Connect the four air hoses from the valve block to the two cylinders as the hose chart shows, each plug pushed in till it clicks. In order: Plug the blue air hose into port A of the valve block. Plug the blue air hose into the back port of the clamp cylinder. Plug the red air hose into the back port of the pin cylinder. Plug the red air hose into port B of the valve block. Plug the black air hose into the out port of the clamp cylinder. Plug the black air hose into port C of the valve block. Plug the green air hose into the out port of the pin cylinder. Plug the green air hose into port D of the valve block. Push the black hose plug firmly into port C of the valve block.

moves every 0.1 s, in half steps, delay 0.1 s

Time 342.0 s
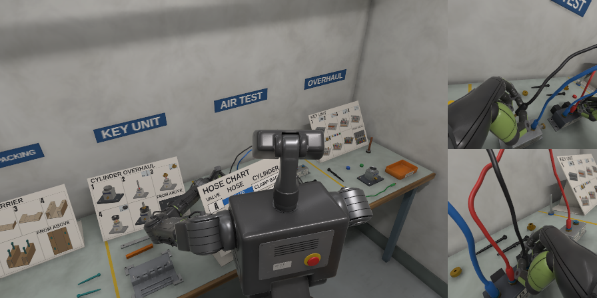C531 R550744579441564549551483584000t518536605i519556608m506545562r490542556l478541551e599713465 L490724548572560536538510408001t517465606i519443607m507455562r490457556l478459551e430695440

hold
Rt502514493i503485490
Rt501504498i501495497
Rt500499500i500501500
Rt500497501i500503500
Rt500495501i499506499m500500501
Rt500491500i499510499m500499505r500499504l501498503
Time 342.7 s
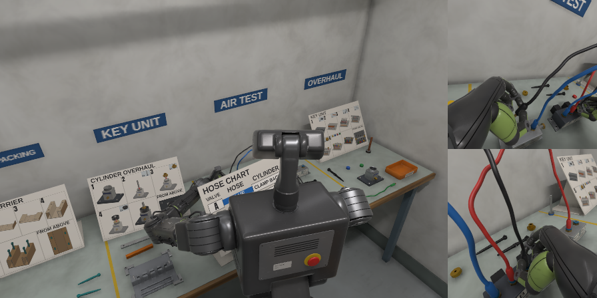C531 R550743579441564549551483584003t518534606i519558609m506545562r490542556l478541551e599713465 L490724548572560536538510408001t517465606i519443607m507455562r490457556l478459551e430695440

R502502496t500493501i499508499m500499506l501498506
Rt500498500i499504500m500500506r500497504l500499504
Rm500500506r500499505l500499502
Ri500499500m500500506r500499505l500500502
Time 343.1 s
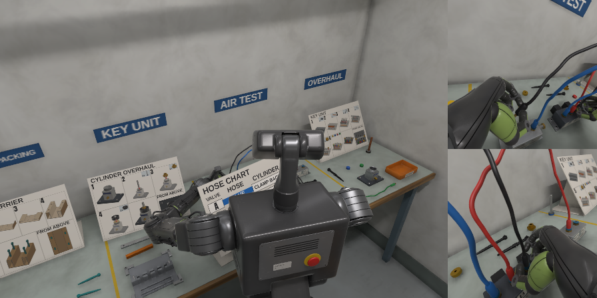C531 R550743579441564549551483584014t517526607i517567608m506544568r490541560l479539556e599713465 L490724548572560536538510408001t517465606i519443607m507455562r490457556l478459551e430695440

R504496496r500501503
R517488488r500500502
R530482479m500500501l500500502
R544478472r500500501
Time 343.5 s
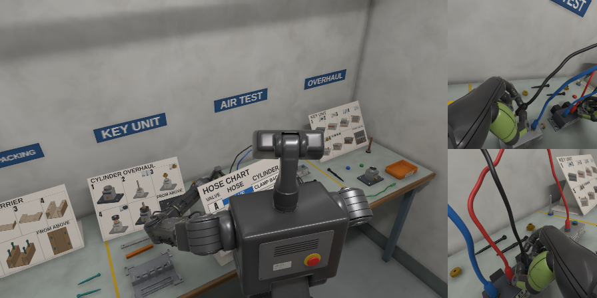C531 R551743578441565549551483584012t518528606i517566608m506544574r490540565l478539558e601714464 L490724548572560536538510408001t517465606i519443607m507455562r490457556l478459551e430695440

R553478467500498500500 L500500500
R568470470500494500500 L499512508500502496500
R578464471498492502500 L498522518499504492500
R583460468498492502500 L496528524501506492500
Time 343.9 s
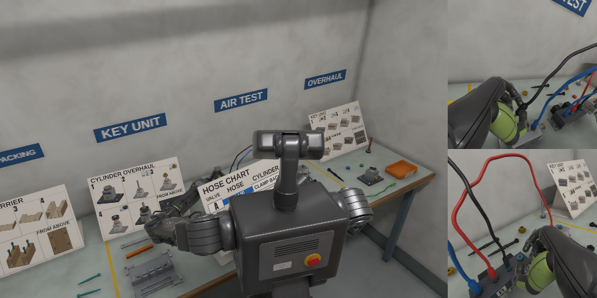C531 R565737571440565548549483585012t517528606i517566608m506544574r490540566l478539559e619711458 L490726550573558535537509408001t517465606i519443607m507455562r490457556l478459551e431693443

R579460465498494500500e592452475 L498530524501506492500
R563464466500496500500e574456477 L498526518501504492500
R545470470 L489520515501502494500t500489495i502511493
R536474473500498500500 L485516513499500494500t501487493i503513491
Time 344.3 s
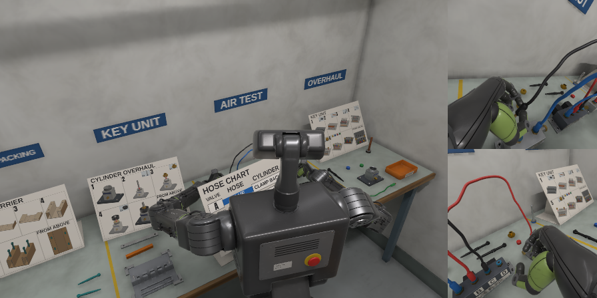C531 R579730565439565545547484587012t517528606i517566608m506544574r490540566l478539559e633704454 L490732554578554532534508406001t517465606i519443607m507455562r490457556l478459551e432686449

R534476475 L485514513500500496500t500489495i502511493
R532476475 L493516511500504496500t501487494i503513491
R522482480 L497510506t500492497i502509494l500499500
R509490491502500498500
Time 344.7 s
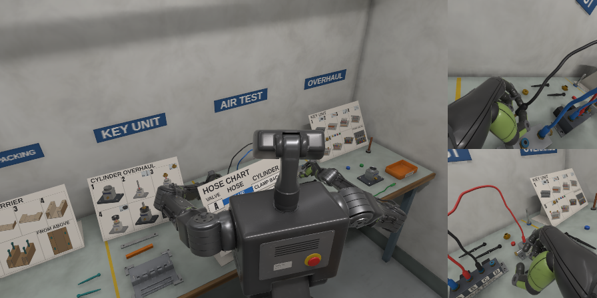C531 R587725560438565545546484587012t517528606i517566608m506544574r490540566l478539559e641698449 L488735558580550532533507406001t517465606i518443607m507455562r490457556l478459551e438675458

L500500496
Ll501500500
hold
hold
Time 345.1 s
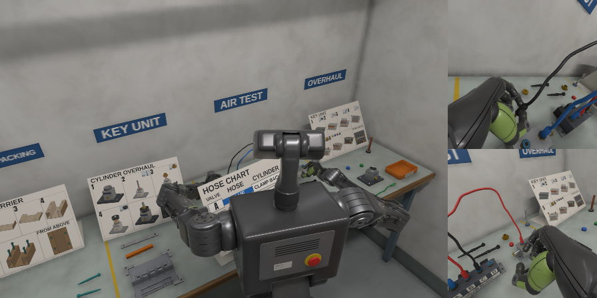C531 R588724559439565545546483587012t517528606i517566608m506544574r490540566l478539559e642698448 L488736559581550531533507406002t517465606i519443607m507455562r490457556l478458551e440675459

hold
L497496494
hold
hold
hold
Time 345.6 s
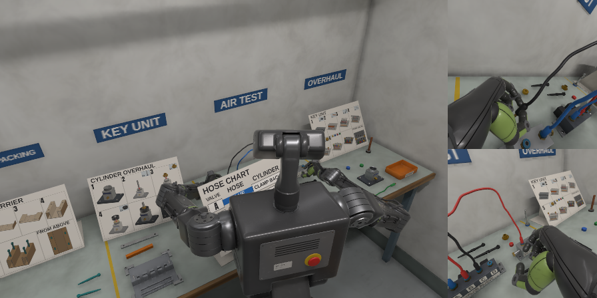C531 R588724559439565545546483587012t517528606i517566608m506544574r490540566l478539559e642698448 L488736558580550531533507406002t517465606i519443607m507455562r490457556l478458551e439675459

L496500478500496498500
L493502465498490498500
L489502463498488498500e457546450
L491496467t501489495i502511493e470534461
